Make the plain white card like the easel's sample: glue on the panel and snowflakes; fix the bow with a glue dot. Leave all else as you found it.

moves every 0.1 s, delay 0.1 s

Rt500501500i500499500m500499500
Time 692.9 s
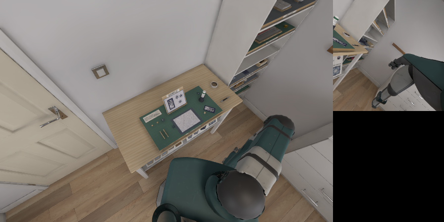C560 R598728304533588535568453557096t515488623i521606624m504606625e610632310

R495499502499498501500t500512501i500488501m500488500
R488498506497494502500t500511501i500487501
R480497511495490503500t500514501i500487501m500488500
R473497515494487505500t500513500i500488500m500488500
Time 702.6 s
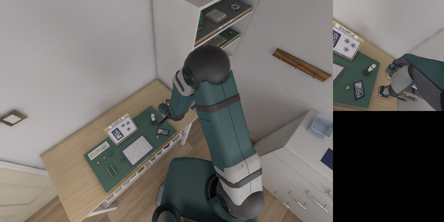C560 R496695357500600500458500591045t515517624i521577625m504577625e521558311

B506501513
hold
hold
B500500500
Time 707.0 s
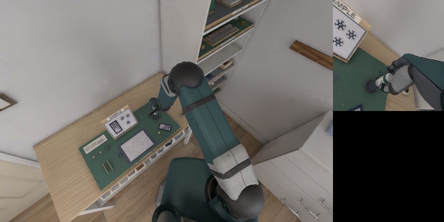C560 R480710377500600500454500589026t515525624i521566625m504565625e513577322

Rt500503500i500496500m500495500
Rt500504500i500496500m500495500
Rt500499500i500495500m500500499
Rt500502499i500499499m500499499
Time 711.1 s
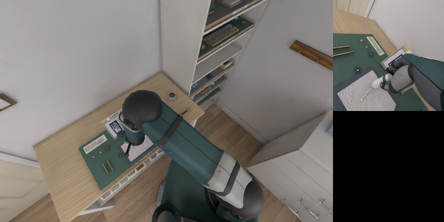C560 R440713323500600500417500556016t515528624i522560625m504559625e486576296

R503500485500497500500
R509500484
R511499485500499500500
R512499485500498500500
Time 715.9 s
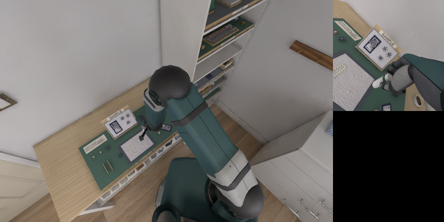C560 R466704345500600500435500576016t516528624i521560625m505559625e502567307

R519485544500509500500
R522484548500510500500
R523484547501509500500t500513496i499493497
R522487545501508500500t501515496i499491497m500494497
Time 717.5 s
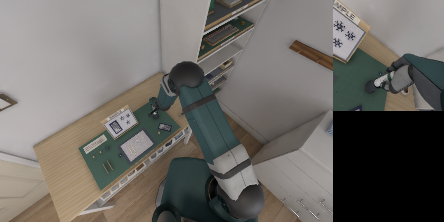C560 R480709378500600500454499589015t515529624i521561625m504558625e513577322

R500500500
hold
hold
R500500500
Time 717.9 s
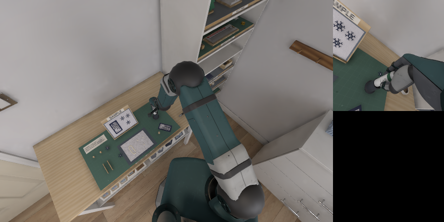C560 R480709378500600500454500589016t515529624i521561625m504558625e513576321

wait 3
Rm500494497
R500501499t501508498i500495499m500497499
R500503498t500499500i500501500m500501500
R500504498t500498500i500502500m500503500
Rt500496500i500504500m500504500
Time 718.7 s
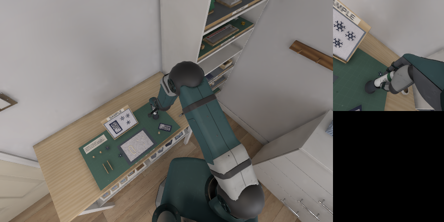C560 R480710377500600500454500589018t515527624i521562625m504559625e513577322

R500502500t500489500i500512500m500515500
Rt500489500i500514500m500516500
Rt500494500i500509500m500511500
Rt500499500
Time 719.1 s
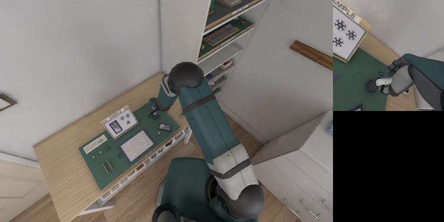C560 R480710377500600500454500589038t515519624i521572625m504571625e513577322

Rm500500501
Rt500501500
R500492500
R500480500
R500473500
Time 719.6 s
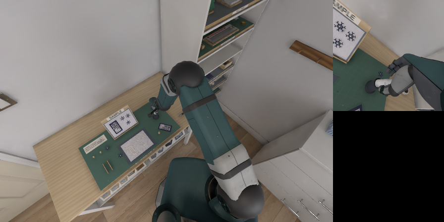C560 R480708377500600500454500589042t515518624i521575625m504575626e514576321

R501474499
R501482500
R500492500
hold
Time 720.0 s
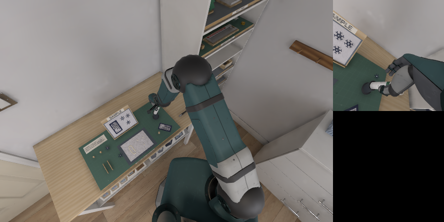C560 R480699377500600500454500589042t515518624i521575625m504575626e515568317

R500500500
hold
R506500504500501500500
R513500512500503500500
R515505514500504500500
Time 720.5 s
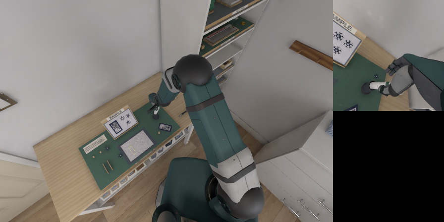C560 R481698378500600500455500589042t515518624i521575625m504575626e516568317

R513511510500503500500
R508514506500502500500
R503516502
R501513500
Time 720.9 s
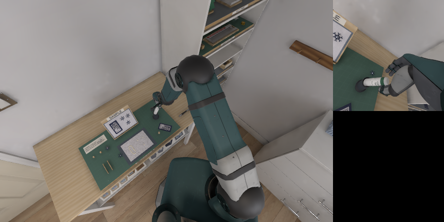C560 R486702382500600500459500591042t515518624i521575625m504575626e518571321

hold
hold
Rt500501500i500499500m500498500
Rt500505500i500495500m500494500
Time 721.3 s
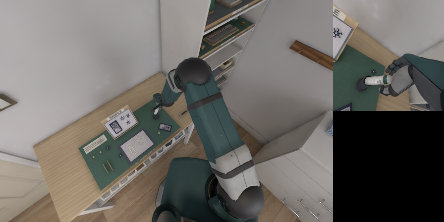C560 R486706382500600500459500591042t515518624i521575625m504575626e518574322

hold
Rt500504500i500495500m500494500
Rt500504500i500495500m500494500
Rt500504500i500495500m500494500
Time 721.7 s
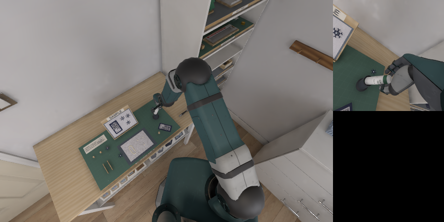C560 R486706382500600500459500591033t515522624i521571625m504570626e518574322

Rt500504500i500495500m500494500
Rt500504500i500495500m500494500
Rt500504500i500495500m500494500
Rt500499500i500495500m500499499
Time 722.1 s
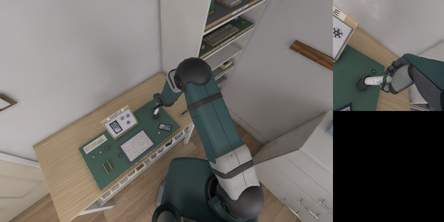C560 R486706382500600500459500591022t515526624i521564626m504562626e518574322

Rt500499500i500494500
Ri500494500
Rt500503500i500499500m500499500
Rt501508499i500498499m500497500
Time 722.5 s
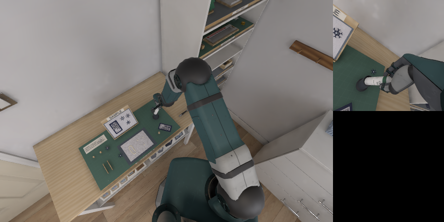C560 R486706382500600500459500591020t515524625i521559626m504561625e518574322

Rt501509498
Ri500495498m501496499
hold
Rt500507499
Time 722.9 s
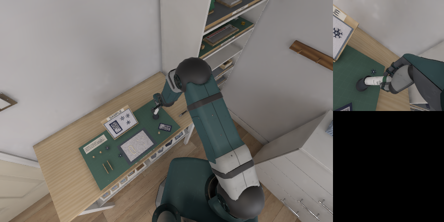C560 R486706382500600500459500591018t515527624i521559626m504561626e518574322

hold
hold
R499501499
R496502496500499500500
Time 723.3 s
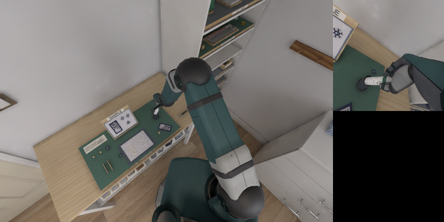C560 R486706382500600500459500591018t515526625i521559625m504560626e518574322

R493504494500498500500
R492505493500498500500
R493505494500498500500t502507499i500498500
R493504494500498500500
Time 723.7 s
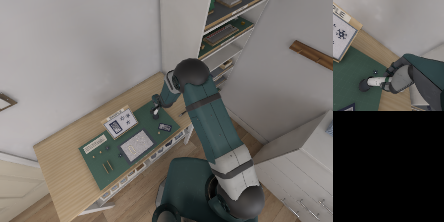C560 R484707380500600500457500590016t514527625i521556625m504561626e516574322

R493503493500498500500
R493503493i500498500m500494498
R494502495500499500500t500503499i500498499m500497499
Rt499503499i500498499
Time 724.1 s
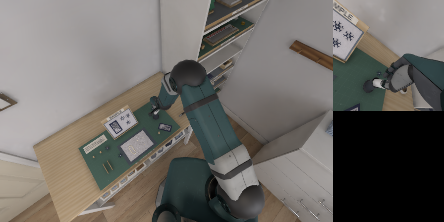C560 R481708378500600500455500589008t516533624i521555625m505558625e514575321

Rt499502501i500497501m500497501
Ri500499501
Rt500502501i500497501m500497501
Rt500505500m500497500
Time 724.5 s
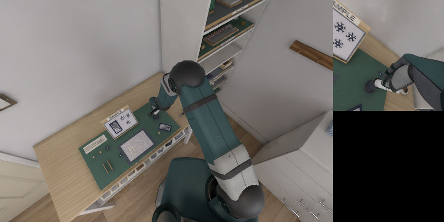C560 R480708377500600500454500589003t515535624i521552626m505554625e514575321

Rt500506500
Rm499500500
Rt500501500i500497499m500499500
Rt500504498i499494498m500498499
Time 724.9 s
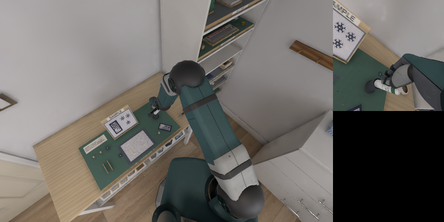C560 R480708377500600500454500589000t515539625i521551626m505552626e514575321

hold
Rt500503499
Ri500496499
Rt501503499
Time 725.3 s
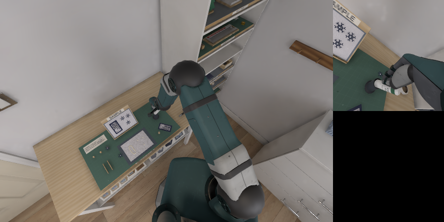C560 R480708377500600500454500589000t515540624i521549625m504551625e514575321

hold
hold
Rt501503499i500499500m500500499
Rt500495500i500509502m500508501
Rt500485500i501520502m500516501
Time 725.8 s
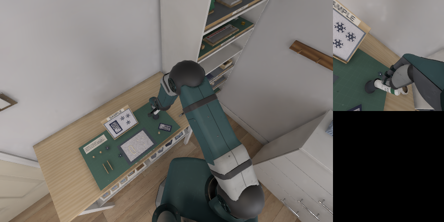C560 R480708377500600500454500589000t515539624i521549625m504551625e514575321

Rt500481500i500523500m500519500
Ri500519500m500515500
Ri499510499m500510500
Rm500505500
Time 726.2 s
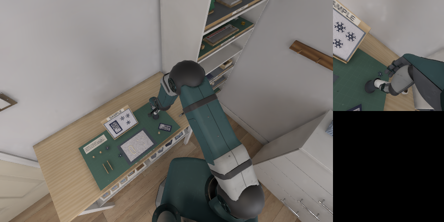C560 R480708377500600500454500589035t515521624i522572626m504571625e514575321

hold
hold
hold
R502500500501500500500
R505500500503501502500
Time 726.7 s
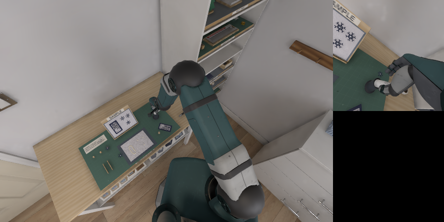C560 R480708377500600500454500589040t515519624i521574626m504575625e514575321

R508500501505502503500
R509500501506502503500
R509500501507501503500
R509500501507501503500
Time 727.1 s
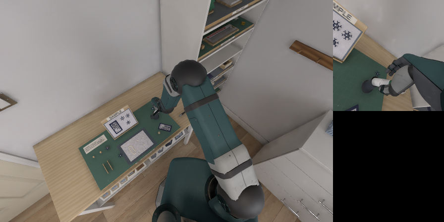C560 R483708378496600508456491589040t515519624i521574626m504575625e515576322

R509500501506502503500
R509500501506502503500
R507500501505502502500
R504500500
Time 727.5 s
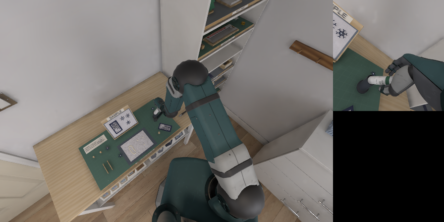C560 R486708378492598516459482589040t515519624i521574626m504575625e516577323

R501500500501500500500
R500500500
hold
Rt501506500i500494500m500495500
hold
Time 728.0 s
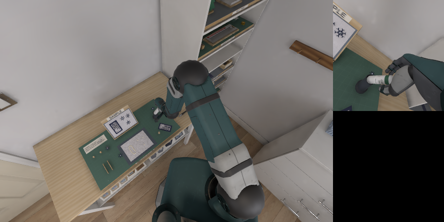C560 R487708379492598519459479589040t515519624i521574626m504575625e517577323

Ri500494500m500495500
Rt500504500i500494500m500495500
Rt500503500i500494500m500495500
Rt500503500i500494500m500495500
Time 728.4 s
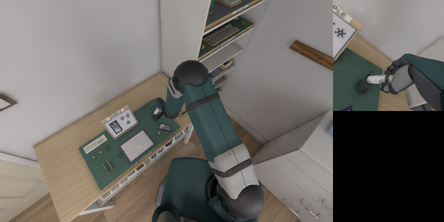C560 R487708379492598519459479589028t515525624i521568626m504569625e517577323

Rt500504500i500493500m500495500
Rt500499500i500498499m500495500
Ri500499499m500495500
Rm500495500
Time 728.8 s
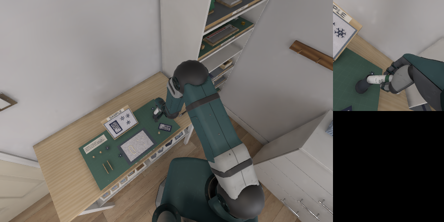C560 R487708379492598519459479589020t515527625i521562626m504562625e517577323

Rm500495500
Rt500501500m500499500
Rt500506499i500497499m500500499
Rt500508499i500496499m500500499
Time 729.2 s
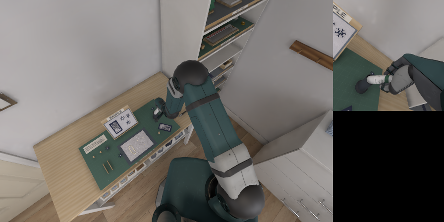C560 R487708379492598519459479589020t515525624i521562625m504558626e517577323

Rm500498499
Rt500507499i500496499m500497499
Rt501508498i500494498m500496498
hold
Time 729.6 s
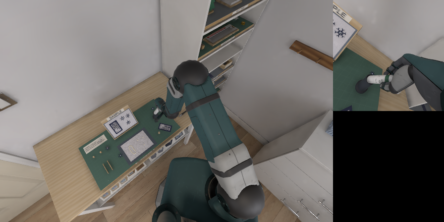C560 R487708379492598519459479589018t515527624i521562625m504559625e517577323

Rt501509498m500496499
R500499500499500500500i499494499
R498498500498500499500
R495497500497499499500t501510498
